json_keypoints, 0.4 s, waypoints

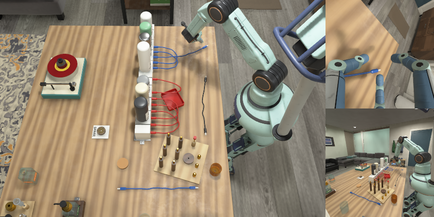R 265 -500 114, -23 -66 -72, -94 -5 34, 53, tips 0 -34 147, 30 17 147, -30 17 147. Base. Camera 462 810 1469, 1 -50 -87, -100 0 0
{"arm": {"points": [292.7, -420.3, 199.4, 299.5, -498.0, 101.3, 231.4, -501.3, 125.9], "thumb": [0.0, -33.7, 146.8], "index": [29.8, 17.4, 146.9], "middle": [-29.9, 17.3, 147.0]}, "base": [0.0, 0.0, 0.000]}

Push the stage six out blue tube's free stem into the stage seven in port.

{"arm": {"points": [300.5, -408.3, 190.3, 276.5, -480.6, 90.8, 212.6, -456.4, 114.9], "thumb": [0.0, -34.1, 146.7], "index": [30.2, 17.4, 146.5], "middle": [-30.5, 17.7, 147.0]}}
